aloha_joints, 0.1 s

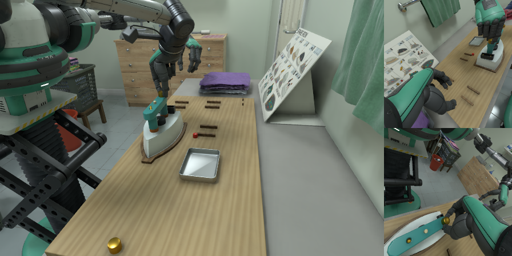R joints 117 18 -113 81 -31 69 96, 443 46 152, -2 1 -100, -64 77 3, 6, tips 10 32 124, 16 61 125, 6 45 63, -10 43 56, -22 42 51. L joints 129 92 -119 113 110 -57 -9, 452 312 155, -13 -23 -96, -87 49 0, 36, tips 15 -21 125, 24 -73 126, 7 -72 126, -10 -40 66, -21 -39 59. Torso joints 218. Base. Camera 669 -533 364, -21 85 -48, 98 21 -4
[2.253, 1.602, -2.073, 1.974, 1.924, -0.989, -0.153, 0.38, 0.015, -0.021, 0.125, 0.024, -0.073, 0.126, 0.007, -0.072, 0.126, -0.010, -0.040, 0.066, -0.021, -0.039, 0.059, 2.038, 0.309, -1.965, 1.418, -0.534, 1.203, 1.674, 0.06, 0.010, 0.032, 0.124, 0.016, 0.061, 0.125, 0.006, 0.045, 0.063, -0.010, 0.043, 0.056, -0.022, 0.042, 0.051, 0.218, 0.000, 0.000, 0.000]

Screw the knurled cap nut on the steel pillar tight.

[2.253, 1.605, -2.072, 1.977, 1.921, -0.991, -0.151, 0.38, 0.015, -0.021, 0.125, 0.024, -0.073, 0.125, 0.007, -0.072, 0.126, -0.010, -0.040, 0.066, -0.021, -0.039, 0.060, 2.194, 0.443, -2.094, 1.712, -0.579, 0.764, 2.129, 0.00, 0.018, 0.049, 0.118, 0.018, 0.045, 0.119, 0.006, 0.044, 0.063, -0.010, 0.043, 0.056, -0.021, 0.042, 0.051, 0.218, 0.000, 0.000, 0.000]
